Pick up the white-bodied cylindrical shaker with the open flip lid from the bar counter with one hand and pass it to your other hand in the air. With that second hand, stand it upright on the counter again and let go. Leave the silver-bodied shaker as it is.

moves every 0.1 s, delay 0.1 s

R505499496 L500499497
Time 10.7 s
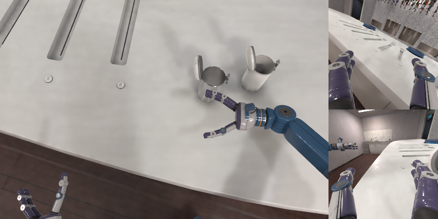C568 R542709334401506510510500600126t500425646i512574647m488574647e634681253 L416710277475507597590465526126t500575645i512426647m488426647e440647160

R508497497 L499497497
R506492496e478483514 L499492497e502497523
R504487496e478476514 L499487497e501490523
R504482496e478471514 L499482497e500485523
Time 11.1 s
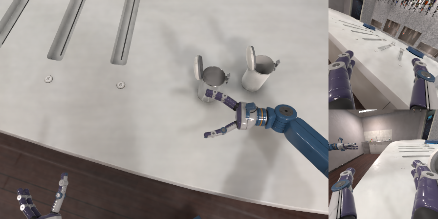C568 R543707334401506510510501600126t500425646i512574647m488574647e634680253 L416708277475507597590465526126t500575645i512426647m488426647e441646160

R505476495e478468513 L499477497e502481522
R505471495e478466512 L500471497e504479520
R505472495e478466512 L500472497e504479520
R505477495e477467514 L499476496e502481522
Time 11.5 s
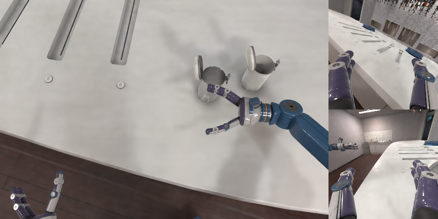C568 R542697334401506510510501600126t500425646i512574647m488574647e634671253 L416698277475507597590465526126t500575645i512426647m488426647e441637159

R505479496e477468514 L499478497e500482523
R505478496e477468514 L499478497e501481523
R505479495e477468514 L499479497e501482525
R505479495e477467514 L499478497e501481525
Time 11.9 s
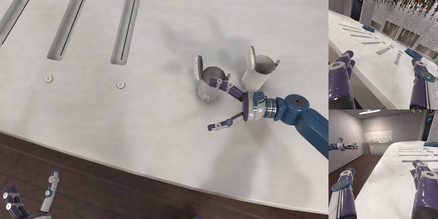C568 R542688334401506510510501600126t500425646i512574647m488574647e634662253 L416689277475507597590465526126t500575645i512426647m488426647e441628159

R505478495e476466515 L499477497e501481524
R505478495e476467514 L499477496e501481524
R505478495e476467514 L499478496e501481524
R505477495e476466514 L499477497e502481525
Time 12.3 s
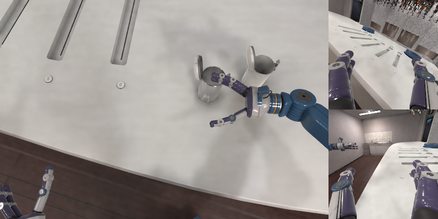C568 R542679334401506510510501600126t500425646i512574647m488574647e635653253 L416680276475507597590465526126t500575645i512426647m488426647e441619158

R506476495e476466514 L499477497e502481525
R506477495e476466515 L500477497e502481525
R506478495e475466515 L500478496e501482525
R505479495e475466515 L499478496e501482525
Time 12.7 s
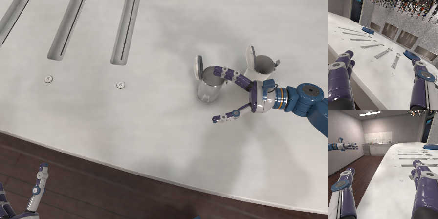C568 R543670334401506510510501600126t500425646i512574647m488574647e635644252 L416671277475507597590465526126t500575645i512426647m488426647e441610158

R505481495e475466516 L498480497e500482527
R505486495e475469517 L499486497e499485530
R506491496e475476516 L499491497e500492529
hold
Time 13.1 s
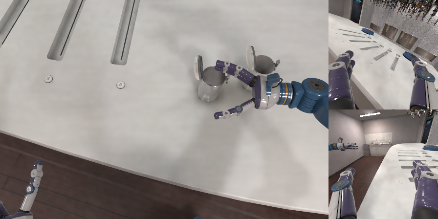C568 R542663334401506510510500600126t500425646i512574647m488574647e635636253 L416664276475507597590465526126t500575645i512426647m488426647e440601159

hold
hold
L499498496
hold
R505504496499502500500t500505500i500495500m500495500 L501500498500501501500t500495500i500505500m500505500
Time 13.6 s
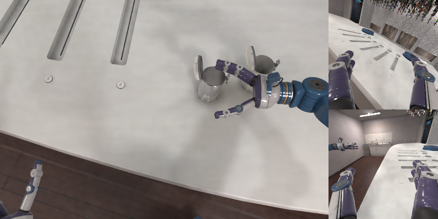C568 R543663334401506510510501600126t500425646i512574647m488574647e635635253 L416664277475507597590465526126t500575645i512426647m488426647e440600159

R503514498500504502500 L504503502499504502500
R503526499501507504500 L508507506498508503500t500495500i500505500m500505500
R503536500501510505500t500502501i500499501m500499501 L511511509497511504500t500497501i500502501m500502501
R505544499501513504500t500509503i500494502m500494502 L514514511496513506500t500491503i500506502m500506502
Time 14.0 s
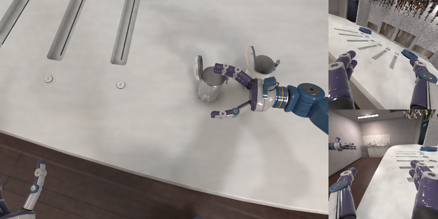C568 R541669335401502515515500599122t500430646i512569647m488569647e636638254 L418665279481508598593468520122t500570646i512431647m488431647e439601161

R507550496500515503500t500502501i500498501m500498501 L515514512495514507500t500499501i500502501m500502501
R509553492498516503500t500506501i500494501m500494501 L516515512495515507500t500495501i500505501m500505501
R512552490496516502500t500510501i500492501m500492501 L516514512496516507500t500492501i500507501m500507501
R516548489495517500500i500491501m500491501 L516514512496516507500t500492501
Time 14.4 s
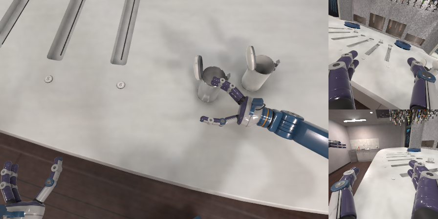C568 R541690336406496534534501594114t500435648i512565648m488565648e639649256 L425672285500514599597478503114t500566647i512435648m488435648e438603169

R519545490494518500500t500493498i500505498m500505498 L515515512495516507500t500506498i500495498m500495498
R523538494493519500500 L515514512495515506500
R527532498493519499500 L515514512496515507500
R531526503494519497500i500504499m500504499 L514513512496515507500
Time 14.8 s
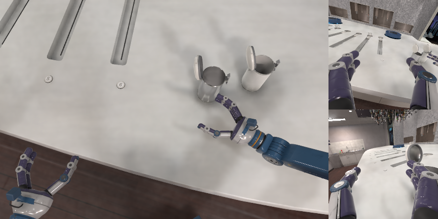C568 R546711335418498557557510582112t500435647i512564648m488564648e641657257 L432679291521521595597487481113t500565647i512435648m488435648e439606178

R534522507494519497500t500499499 L514513512495516507500
R537519511494519496500 L514513512495516506500
R540517515494519495500 L514513512495515506500
R543516518493519494500 L514513512495515506500
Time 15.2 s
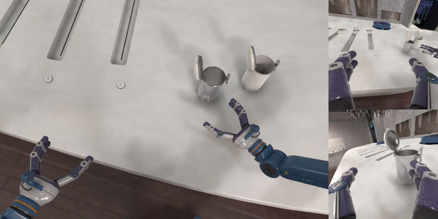C568 R557723339436506576576513563119t500431646i512568647m488568647e641661257 L439685297540531587591494460119t500569646i512432647m488432647e441609189

R545514519493518493500 L514512511495515506500
R547512521493517492500 L513511510495515507500
R549511522492516491500 L513511510495516507500
R550510523491515490500 L513511510495516506500
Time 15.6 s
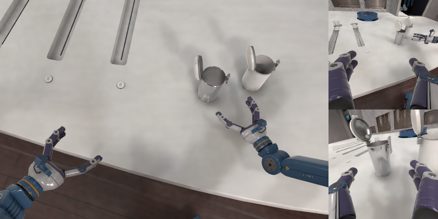C568 R574732349458519589591511541119t500431645i512568647m488568647e641661257 L445691302554541573581499441119t500569646i512432647m488432647e445615199

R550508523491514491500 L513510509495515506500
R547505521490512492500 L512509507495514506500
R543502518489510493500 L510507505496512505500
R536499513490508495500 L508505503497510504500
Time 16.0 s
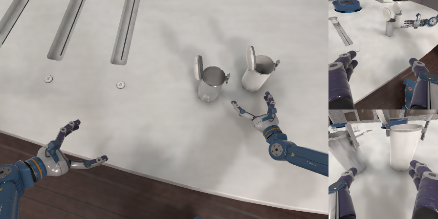C568 R592739360478535591597503522119t500431645i512568647m488568647e640659258 L450697307565552555565500424119t500569646i512432647m488432647e447622208

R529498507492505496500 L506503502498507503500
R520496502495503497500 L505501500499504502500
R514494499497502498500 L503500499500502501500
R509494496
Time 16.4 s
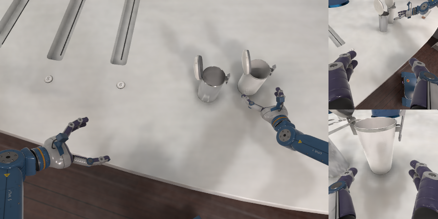C568 R602741367486545588599500516119t500431645i512568647m488568647e638657259 L452699308568557545556499417119t500569646i512432647m488432647e448627213

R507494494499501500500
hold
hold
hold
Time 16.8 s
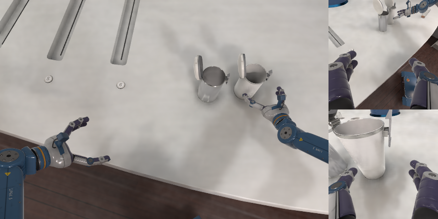C568 R603741367487547587599500515119t500431645i512568647m488568647e638657260 L452699309568558545555500417119t500569646i512432647m488432647e448628213

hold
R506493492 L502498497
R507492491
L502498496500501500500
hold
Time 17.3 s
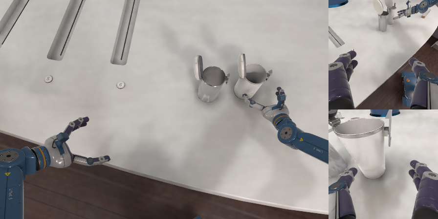C568 R603741367487547587599500515119t500431645i512568647m488568647e639657259 L452699309568558545555500417119t500569646i512432647m488432647e449627213

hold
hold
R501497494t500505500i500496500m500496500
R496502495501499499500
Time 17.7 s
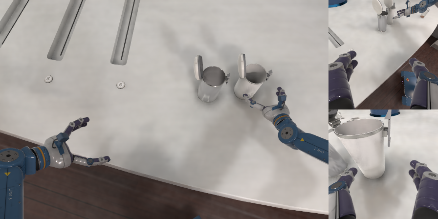C568 R603741367487547587599500515119t500431645i512568647m488568647e639657259 L452699308569558544554500416119t500569646i512432647m488432647e448628213

R489507500501497499500t500503500i500499500m500499500
R486512507501497500500t500509502i500494502m500494502
R486515514501497500500t500501501i500498500m500498500
R488515518501497500500t500508502i500492501m500492501
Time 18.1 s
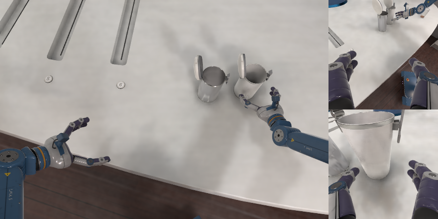C568 R598746369484545588598499518110t500437646i512564647m488564647e627654268 L453699308569558544555500416119t500569646i512432647m488432647e448627213

R493511518t500513501i500488501m500488501 L502498498
R497507514t500500499i500501500m500501500
R501502507t500492498i500506499m500506499
R503499503t500488497
